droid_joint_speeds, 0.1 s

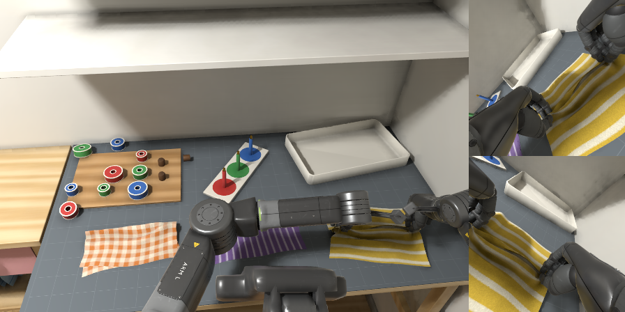R joints 111 49 -80 82 -101 67 -162, 685 -271 35, 0 0 -100, 96 28 0, 0, tips 16 39 123, 21 52 125, 4 50 125, -12 47 122, -27 49 109. L joints 113 -1 -83 73 56 -89 76, 633 -98 28, 0 0 -100, -100 -7 0, 0, tips 17 -45 121, 21 -60 124, 4 -57 124, -12 -56 122, -27 -76 109. Torso joints 98. Base. Camera -63 11 855, 72 20 -67, 28 -96 1

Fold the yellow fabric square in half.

[0.00, 0.00, 0.00, 0.00, 0.00, 0.00, 0.00, 1.00, 0.000, 0.000, 0.000, 0.000, 0.000, 0.000, 0.000, 0.000, 0.000, 0.000, 0.000, 0.000, 0.000, 0.000, 0.000, 0.02, 0.03, 0.02, 0.04, 0.01, -0.02, 0.00, 1.00, 0.000, 0.000, 0.000, 0.000, 0.000, 0.000, 0.000, 0.000, 0.000, 0.000, 0.000, 0.000, -0.003, 0.013, 0.000, 0.000, 0.000, 0.000, 0.00]
